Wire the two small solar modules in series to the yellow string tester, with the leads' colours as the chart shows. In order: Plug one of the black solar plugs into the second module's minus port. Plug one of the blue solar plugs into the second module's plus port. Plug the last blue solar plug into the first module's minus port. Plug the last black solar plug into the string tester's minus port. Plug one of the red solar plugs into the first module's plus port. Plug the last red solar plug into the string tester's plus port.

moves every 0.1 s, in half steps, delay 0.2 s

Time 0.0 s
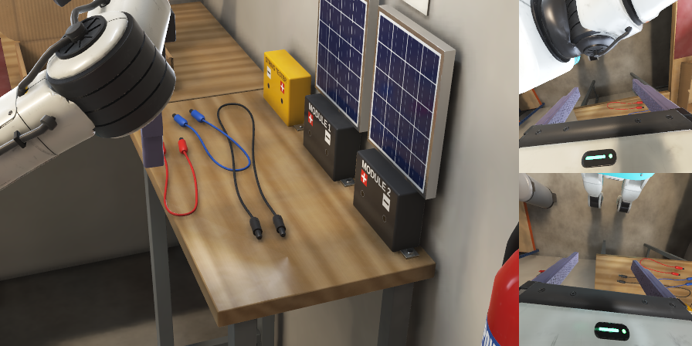C531 R465622482500600500472500596128e472568408 L402604527500600500471500596128e343557569

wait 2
L505500504499496498500
L512500509494490495500
L518498514490484493500
L523498520486478491500
L529500526483472490500e490536523
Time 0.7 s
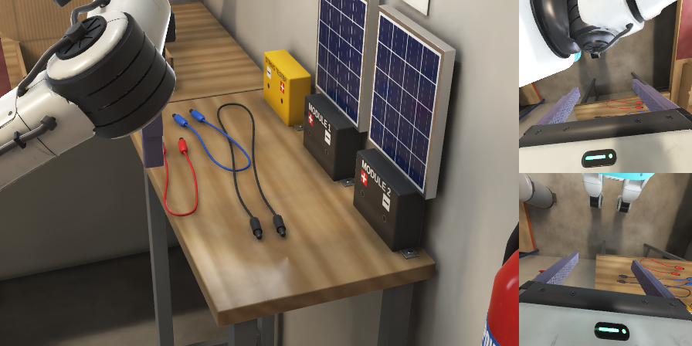C531 R465622482500600500472500596128e472568408 L404604529503600496465505594128e342560571

L536504531478468491500e489542526
L542506536476464491500e494550532
L547512542471460492500e498560537
L550520547470456493500e502568536
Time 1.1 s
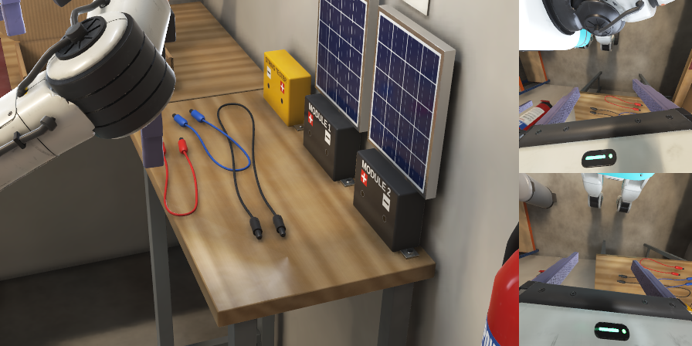C531 R465622482500600500472500596128e472568408 L410604534511598484448520583128e341566575

L556528548468454497500
L561536544466456501500
L564546539466458505500
L568558534467458510500e533576530
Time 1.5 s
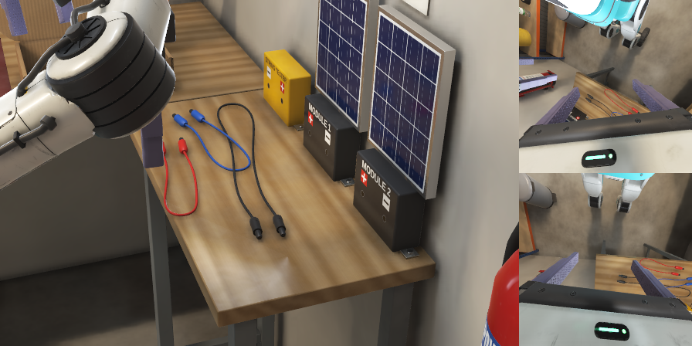C531 R465623482500600500472500596128e472568408 L422609544523591466426539554128e341581583

L569568525468460514500e542580529
L571576511470464517500e552578523
L572582499474468519500e557574520
L570586487477472522500e564566515
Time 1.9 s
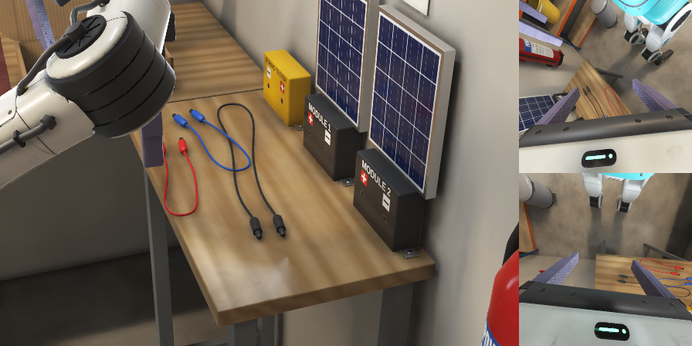C531 R465623482500600500472500596128e472568408 L438625551529582450410541515128e352602591

L568586477481476524500e566552508
L563584468488480524500e565544503
L557582460492482523500e569540498
L549576456496486521500e566532495
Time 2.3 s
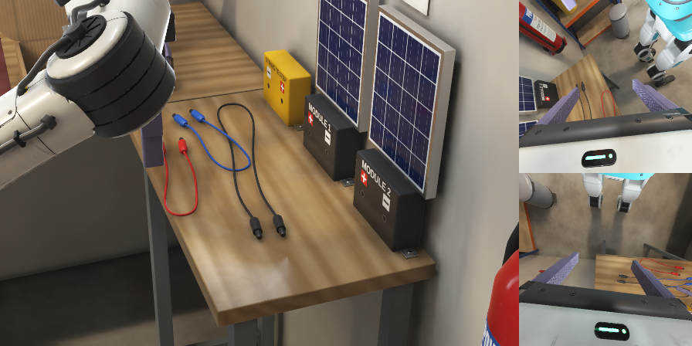C531 R465623482500600500472500596128e472568408 L453644546524578443403524492128e367615593

L541570454497490520500e560526493
L533564458500490517500e556520491
L528556461504492515500e550516490
L523546468504494512500e543512490
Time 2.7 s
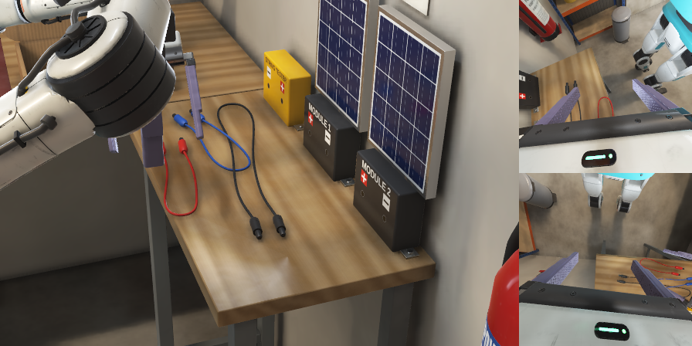C531 R465622482500600500472500596128e472567408 L463659537516580442402508483128e380622592

L518536474504496509500e534506492
L511526482503498508500e524502495
L506514488502498503500e510502497
L501506494
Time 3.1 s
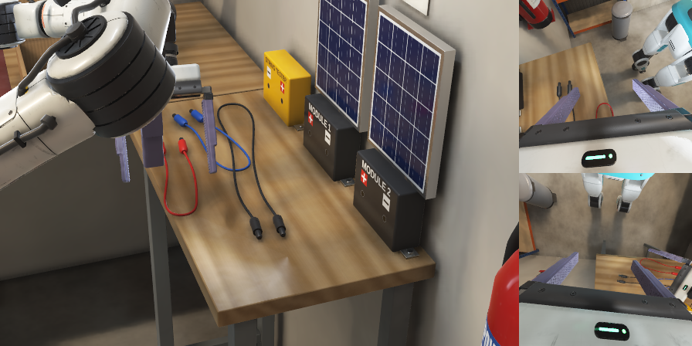C531 R465623482500600500472500596128e472568408 L467668531511583445402500481128e389624590

hold
L500500500
hold
L500500500500500500460
L514502502500500500460
L536504508500500500460
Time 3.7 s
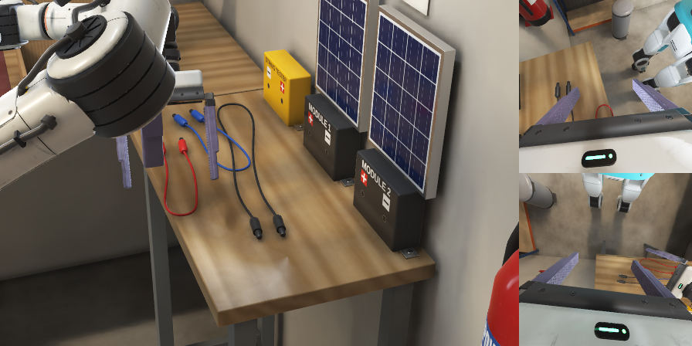C531 R465623482500600500472500596128e472568408 L467668530511583446402500480128e389624590

L560506513
L582508516500500500500
L593508517500500500460
L596508518502500499460
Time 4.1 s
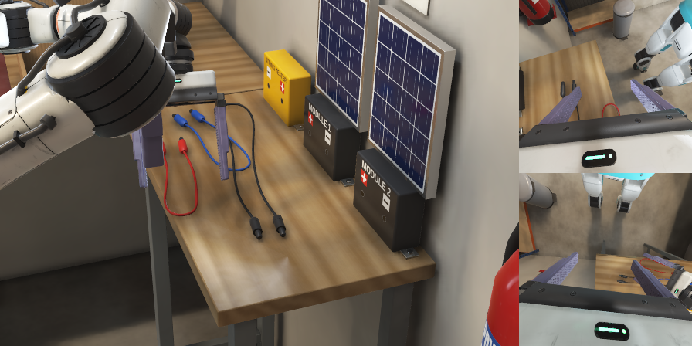C531 R465622482500600500472500596128e472567408 L474669532511583445402500480109e395625588

L594512519502500499460
L594516519502498499460
L583524517502498499476
L565534513
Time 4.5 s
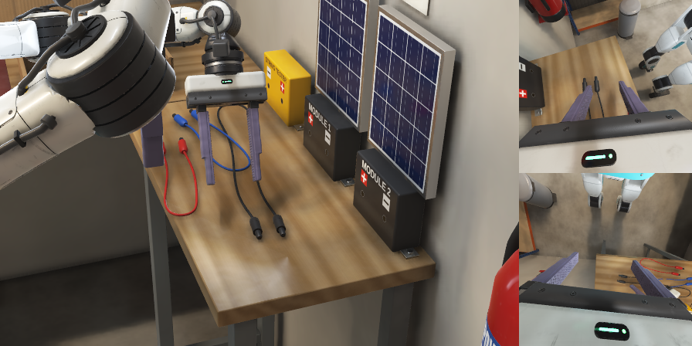C531 R465622482500600500472500596128e472567408 L494671536510583445402499481054e413626579

L543538510
L520534507
L507524502
L501514502
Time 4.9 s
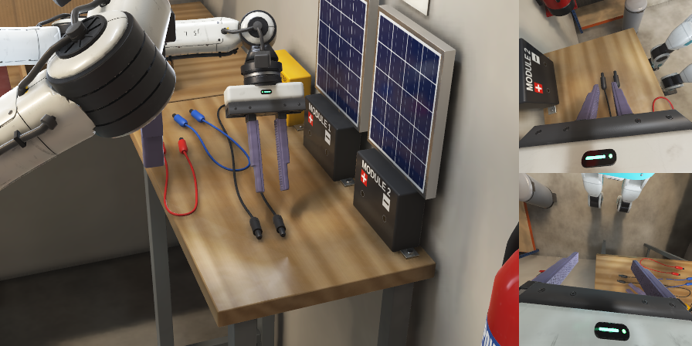C531 R466622482500600500472500596128e472567408 L508678538510583445402499480030e427625567

hold
hold
L500502497
L502508483
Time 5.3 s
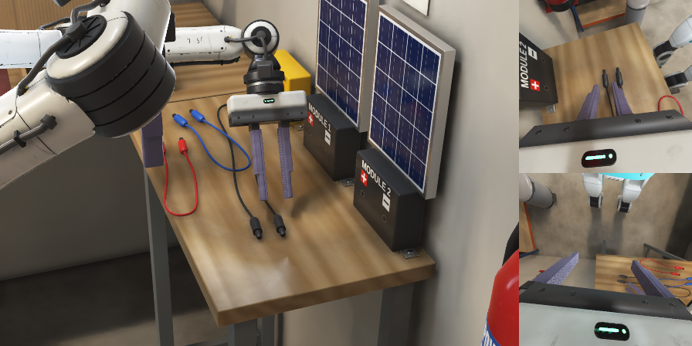C531 R465622482500600500472500596128e472567408 L509681539511583445402500480030e427626567

L506516471503500500500
L506526468
L505530476503502500500
L502528489
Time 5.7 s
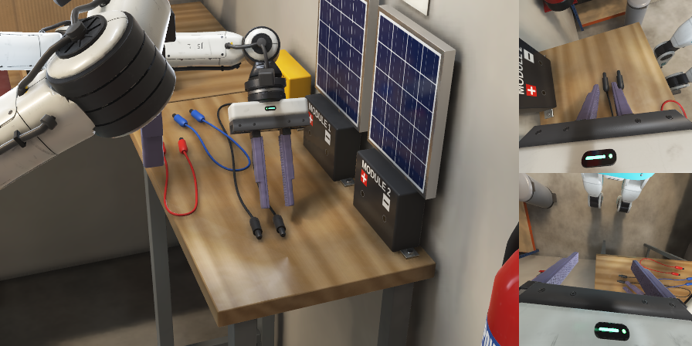C531 R465622482500600500472500596128e472568408 L510684534511584446402500480030e428628565

L500522497
L500514500
hold
hold
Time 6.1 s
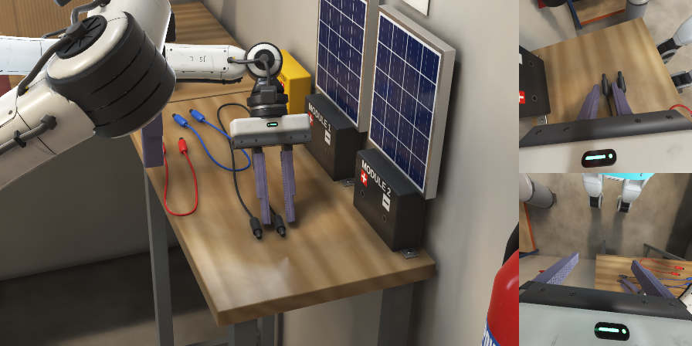C531 R465622482500600500472500596128e472567408 L510689532510584447402500481030e429629564

L500502500500500500470
hold
hold
hold
hold
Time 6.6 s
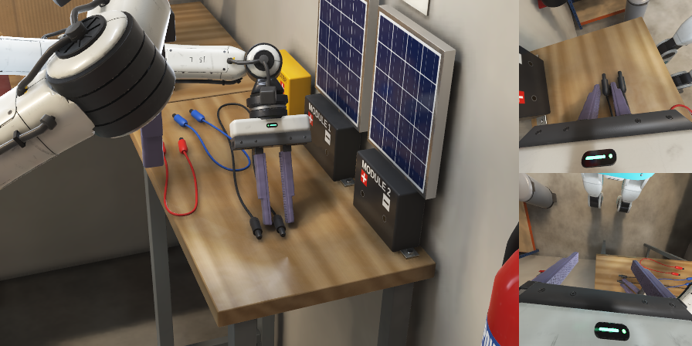C531 R465622482500600500472500596128e472567408 L510689532510584447402500481017e429629564

hold
hold
hold
L500476503502498499500
L498452511504494502500
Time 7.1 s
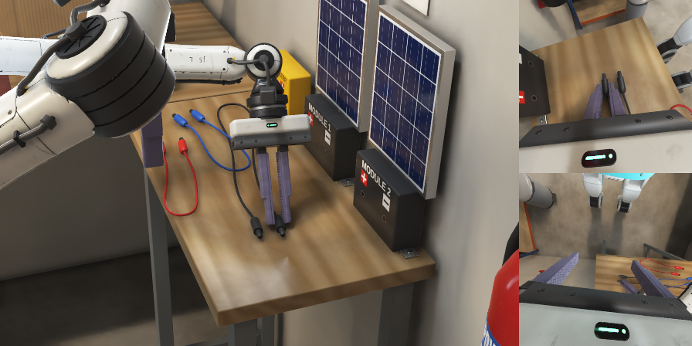C531 R465622482500600500472500596128e472568408 L510689532510584447402500481016e429629564

L491438542511486504500
L481446572518476507500
L475468596523468508500
L474490605524462509500
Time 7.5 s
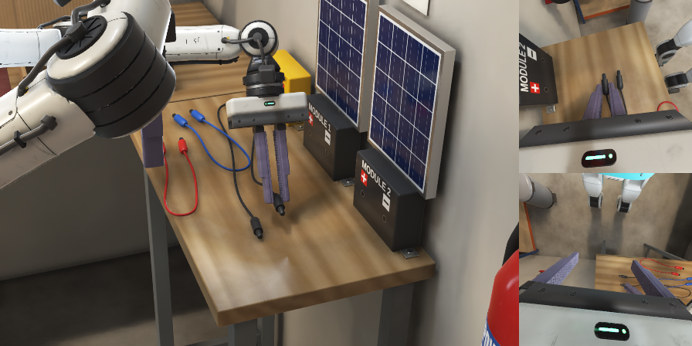C531 R465622482500600500472500596128e472568408 L508678541513588455405499470016e424624570

L475502609528458507500
L475502609528454504500
L473502608528452501500
L472502609530450497500
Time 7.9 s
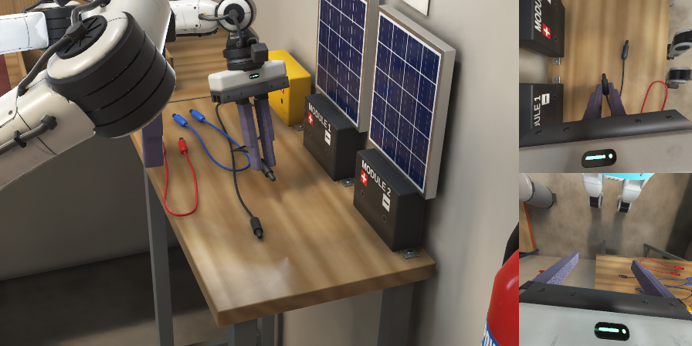C531 R465623482500600500472500596128e472568408 L503677561519595476416503446016e417620577

L475504609530448493500
L475504609530448490500
L473504608528448487500
L475502609527450482500
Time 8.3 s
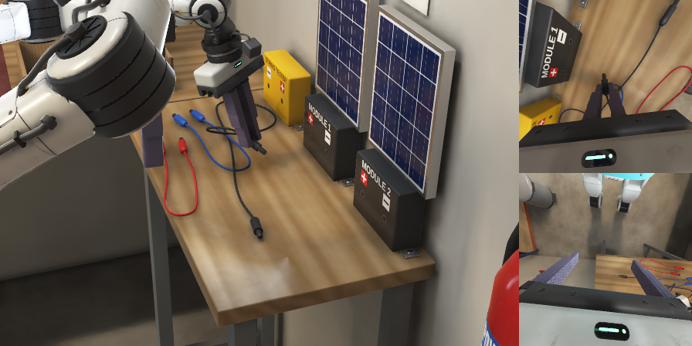C531 R465622482500600500472500596128e472568408 L496678588526596510446523419016e404618586

L473502608526452478500
L473502608525454474500
L473504608522456473500
L475504609520460473500
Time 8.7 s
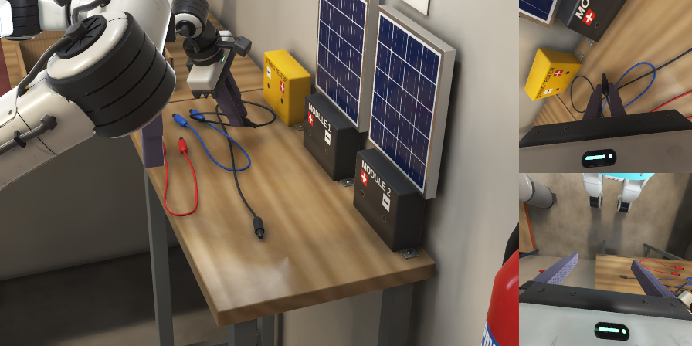C531 R465622482500600500472500596128e472568408 L491678609531588535479543412016e397618589

L480502610520466473500
L492504606518470474500
L513506588515476476500
L534506565511484482500
